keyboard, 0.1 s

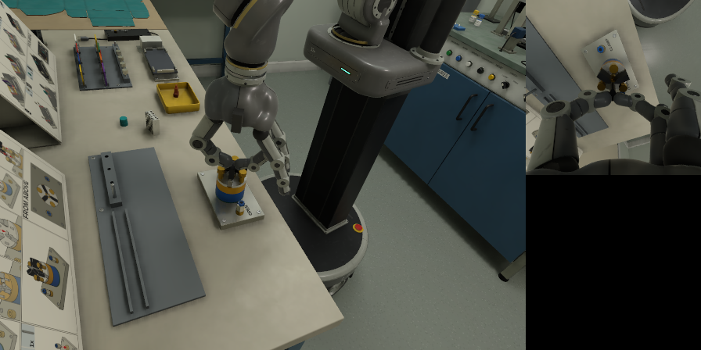R 11 404 465, 1 100 1, 100 -1 -7, 3, tips 0 -15 158, 30 94 177, 0 11 160, -30 96 176. Base. Camera 1357, 11 66 74, 99 -16 0

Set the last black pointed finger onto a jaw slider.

> f3 x2
